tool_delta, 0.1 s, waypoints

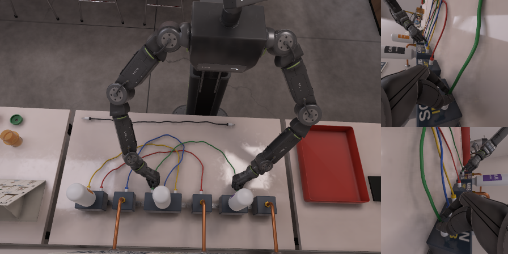R -102 1342 263, 0 79 -62, 100 0 -1, 0, tips 12 29 105, 14 46 106, 5 37 60, -8 34 53, -18 33 48. L 309 1342 253, -1 80 -60, 100 0 -1, 0, tips 15 -29 105, 14 -45 105, 5 -37 61, -8 -34 55, -18 -33 49. Base. Camera 1381, 5 92 39, 100 -6 0

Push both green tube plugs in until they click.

R499500501500500500501t501503499i501498500m500500501r500500500l500499501 L490500508500499501500t498498500i500502499m500500500r500500499l500500500 B500500500
